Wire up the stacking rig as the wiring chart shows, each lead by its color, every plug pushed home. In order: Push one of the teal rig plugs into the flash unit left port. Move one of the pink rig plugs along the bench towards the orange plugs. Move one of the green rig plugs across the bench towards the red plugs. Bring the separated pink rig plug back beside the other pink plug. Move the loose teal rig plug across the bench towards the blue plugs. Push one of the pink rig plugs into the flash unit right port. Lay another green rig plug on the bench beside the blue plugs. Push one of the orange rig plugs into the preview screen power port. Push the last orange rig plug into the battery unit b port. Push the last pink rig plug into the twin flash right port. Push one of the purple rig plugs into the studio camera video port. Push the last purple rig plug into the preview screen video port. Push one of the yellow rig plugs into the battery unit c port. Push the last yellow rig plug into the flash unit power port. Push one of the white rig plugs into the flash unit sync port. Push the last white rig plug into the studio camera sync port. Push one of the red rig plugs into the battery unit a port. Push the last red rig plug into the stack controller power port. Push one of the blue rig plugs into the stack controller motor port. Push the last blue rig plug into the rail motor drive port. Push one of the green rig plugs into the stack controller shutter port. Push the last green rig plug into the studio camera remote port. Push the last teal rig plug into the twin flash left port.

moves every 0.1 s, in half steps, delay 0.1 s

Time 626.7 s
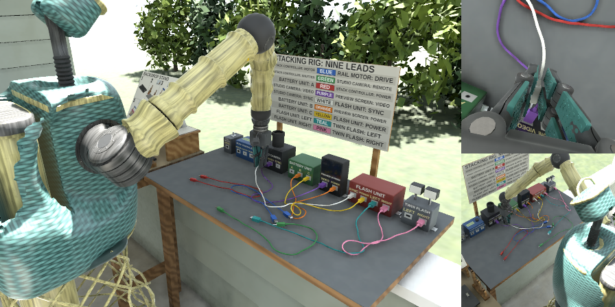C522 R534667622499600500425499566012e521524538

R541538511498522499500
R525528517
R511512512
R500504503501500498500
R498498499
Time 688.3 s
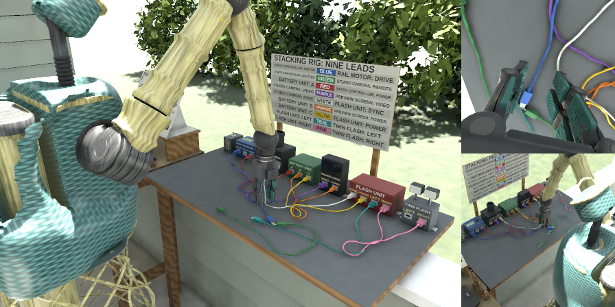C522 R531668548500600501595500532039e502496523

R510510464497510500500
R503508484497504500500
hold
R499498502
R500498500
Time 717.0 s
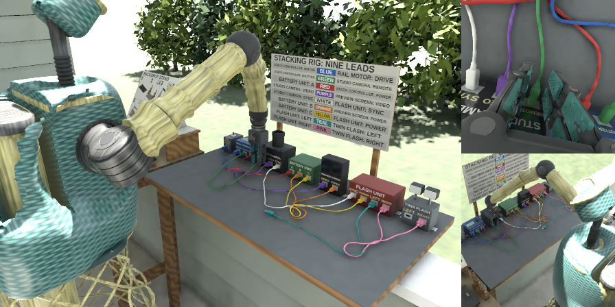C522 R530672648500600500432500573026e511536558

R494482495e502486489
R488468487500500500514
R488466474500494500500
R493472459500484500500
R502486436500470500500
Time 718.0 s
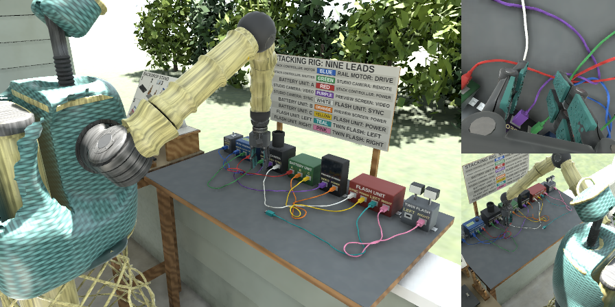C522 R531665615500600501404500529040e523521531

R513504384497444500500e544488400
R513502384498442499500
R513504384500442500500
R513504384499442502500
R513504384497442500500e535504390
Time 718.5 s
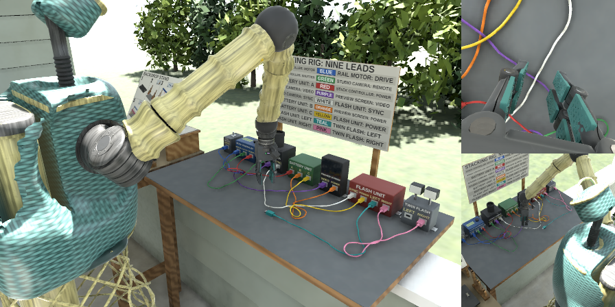C522 R535666583500600501403500474040e533518503

R513504384497444500500e531508384
R512504389497446500500e523508388
R512506394497450500500
R511506411500458500500
R506508429500466500500
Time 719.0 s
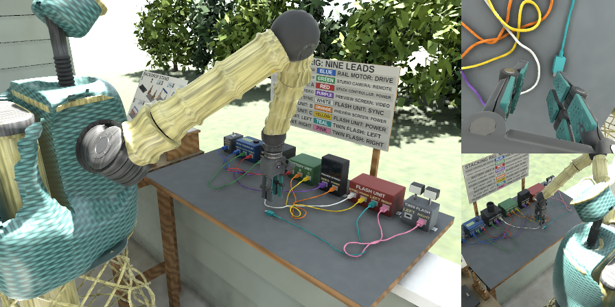C522 R538667554500600501427501432040e539520473

R506510447497478500500
R505510467497488500500e505510473
R502506486e503506487
Re501502498
hold
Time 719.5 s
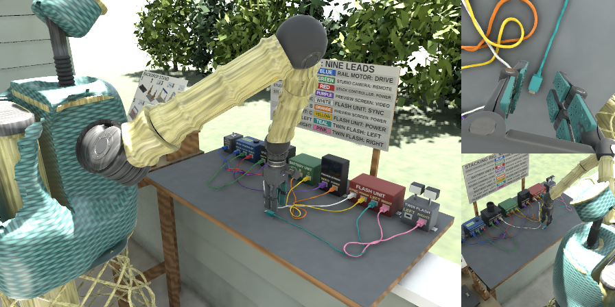C522 R539669545500600500435500424040e540522465

hold
hold
R500514497500504500492
R500528497500506500500
R500530500500506500500
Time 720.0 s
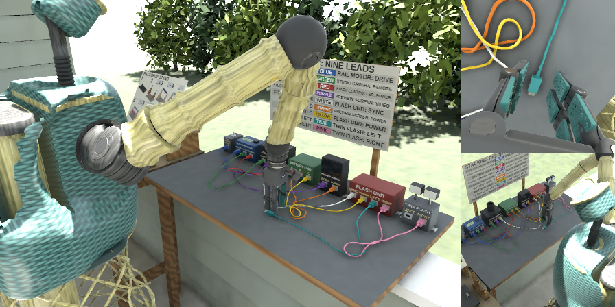C522 R539672545500600500433500425032e541523467

R499524502
R497518500
R498516499501502498500e506510508
R500516500
R500516500
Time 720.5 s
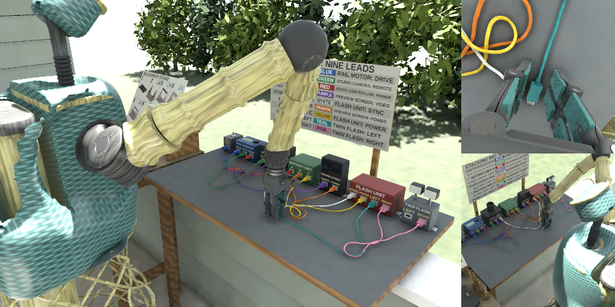C522 R539678545500600500432500427032e542526471

R500510500
R499504502
hold
hold
R500500500500500500468
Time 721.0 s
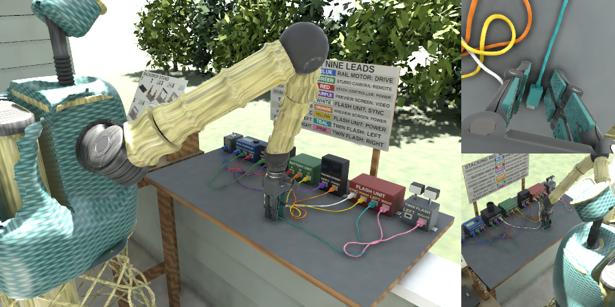C522 R539680545500600500432500427032e543526472

hold
hold
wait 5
R497498500
hold
hold
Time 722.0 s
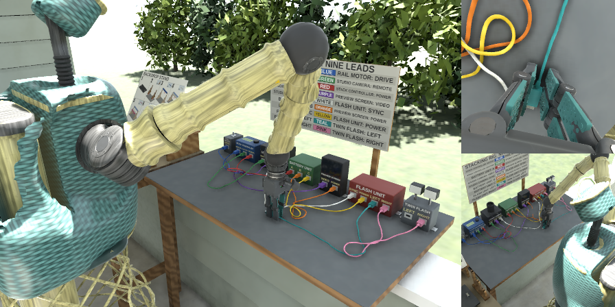C522 R539680545500600500432500427017e543526472

hold
R499478502
R499454502
R500432500e480472456
R503426497497502500500e479474448
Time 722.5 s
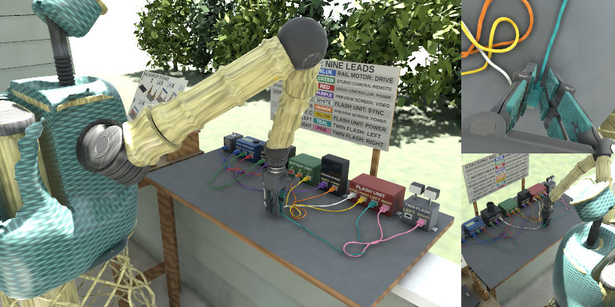C522 R539671545500600501432501427017e540522466

R523430491499512502500
R550442482500524500500
R577450472500538500500
R597452465497550500500e489496445
R606456460497554500500e491502452
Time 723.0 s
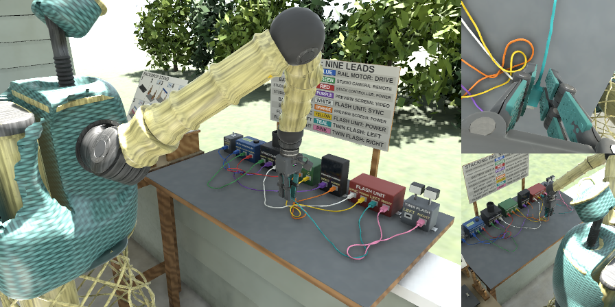C522 R555655539500600500414500448017e535518450

R613464458498556499500e492500464
R615472459498558499500e496502478
R613482458498558499500e502506491
R615494459498556499500e508512499
R616504458498556499500e515518510
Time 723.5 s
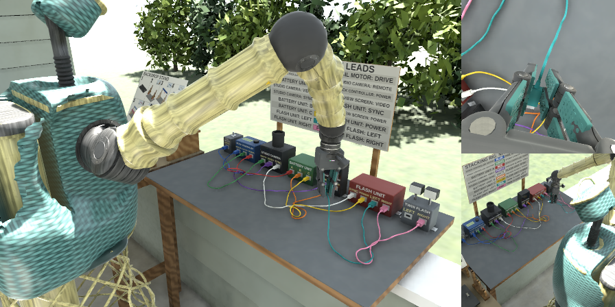C522 R586648528499600500400499499017e535521443

R615520456498558496500e521524518
R612530459498558496500e526532522
R611538461500556497500
R611546461500554497500
R609552465500552497500
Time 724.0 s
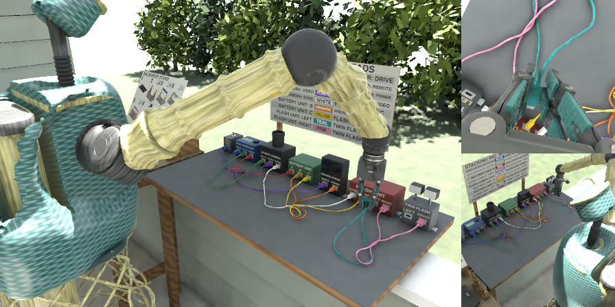C522 R617657516499600500414499551017e543531450

R603554476500546497500
R586554490500536497500
R568552504500524497500e531562543
R545540512500512497500e524550537
R525528517e515534529
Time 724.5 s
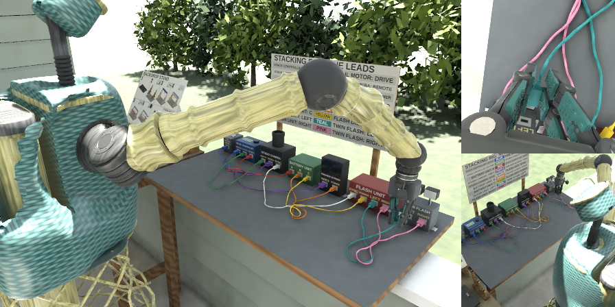C522 R638671514499600500432499574017e552547462

R509514513500500497500e507516514
hold
hold
hold
R504498511
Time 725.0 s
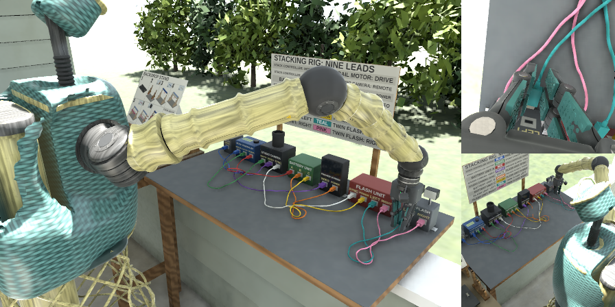C522 R640673515500600500432500574017e553549463

R511498520
R513498525
R513498522
R511496515
R509498511
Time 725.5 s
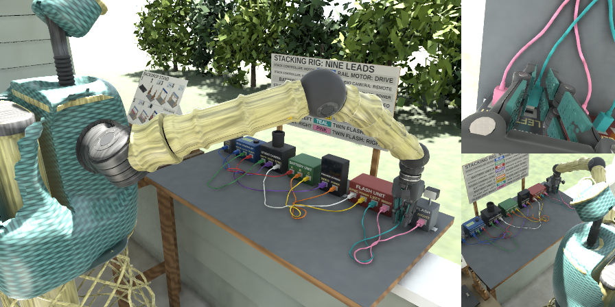C522 R643673520499600500432500574017e554552469

R509498511
R508498509
R508498509
R511498512
R514498515
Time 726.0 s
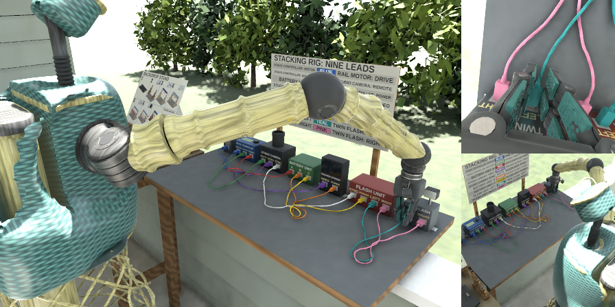C522 R645672522499600499432500574017e555554471

R514498515
R509498511
hold
hold
R505498504
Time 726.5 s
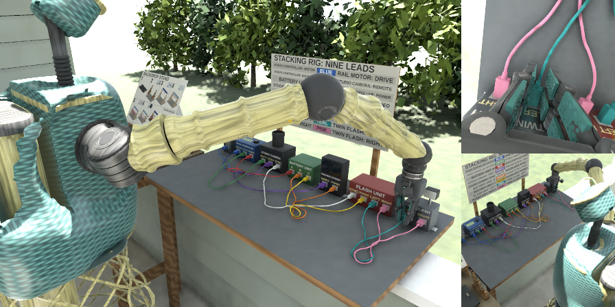C522 R646672522498600499432500574017e555555473

R498498499503500497514
hold
R497498500
hold
R495494496
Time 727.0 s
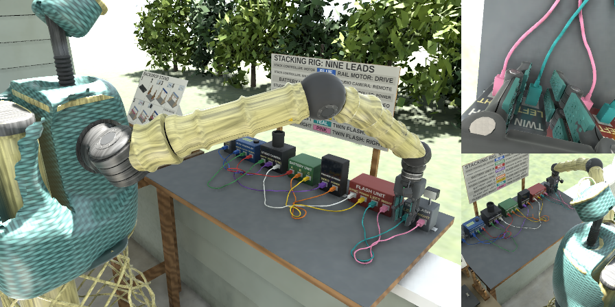C522 R645672523500600500432500574031e555554472

R489480491
R479460487
R451442487
R422432486e466422441
R402432484e459422425
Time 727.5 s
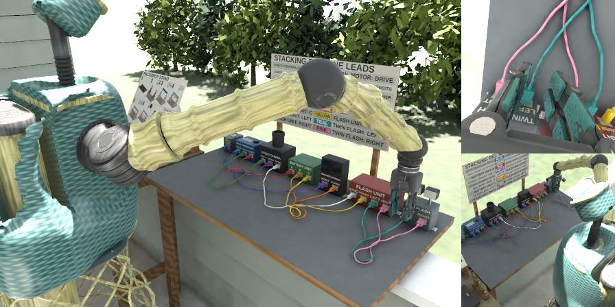C522 R636661519500600501432500574031e549541462

R394436485499500502512e454422428
R388440485e449420440
R383438486499500502524e442418447
R390442487e444428454
R404450488499500502512e450442462
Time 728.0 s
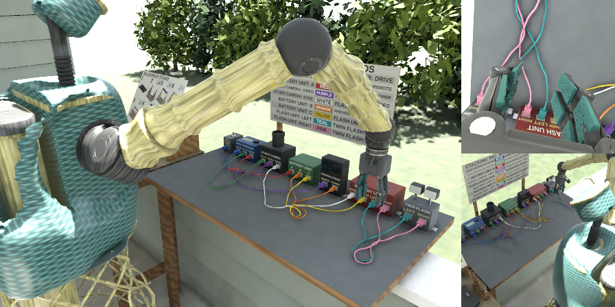C522 R606645515502600501432500574055e535519445

R430464492
R454476495
R473488498
hold
hold
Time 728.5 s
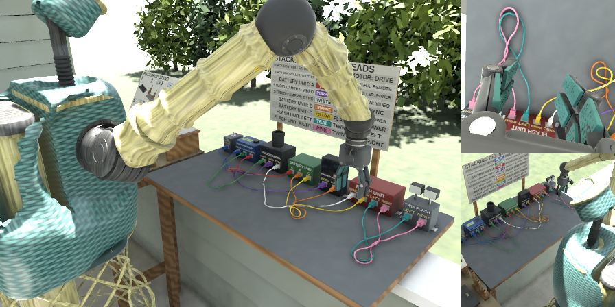C522 R594639513501600500432500574067e528512441

hold
hold
hold
hold
hold
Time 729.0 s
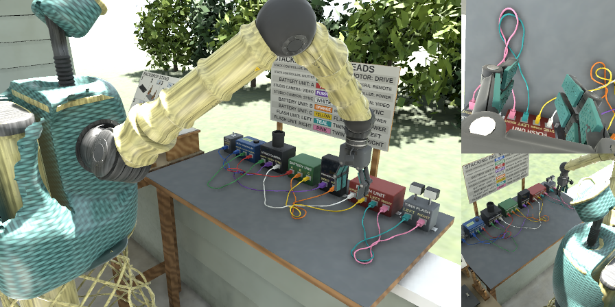C522 R595639513500600500432500574067e528512441

hold
hold
hold
hold
hold
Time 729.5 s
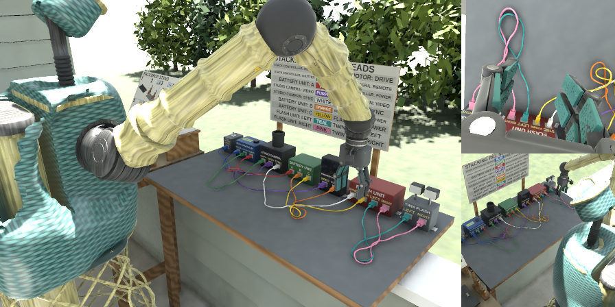C522 R595639513500600500432500574067e528512441

done
